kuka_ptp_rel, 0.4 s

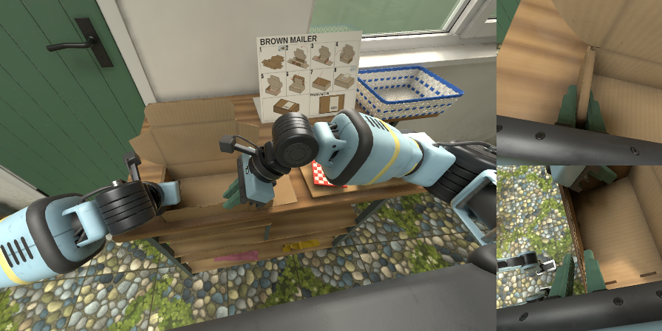R joints 97 36 -74 118 80 -65 -7, 434 -10 79, 2 58 -81, 100 -8 -2, 16. L joints 85 41 -74 124 24 -86 75, 528 151 25, 66 -2 -75, -3 -100 1, 9. Torso joints 356. Base. Head -10 50. Camera 207 -14 472, 63 -11 -77, -18 -98 0

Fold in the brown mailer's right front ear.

R: PTP_REL {A1 -3.05, A2 6.41, A3 3.64, A4 3.82, A5 5.01, A6 1.40, A7 23.16}
L: GRIP(6.9)
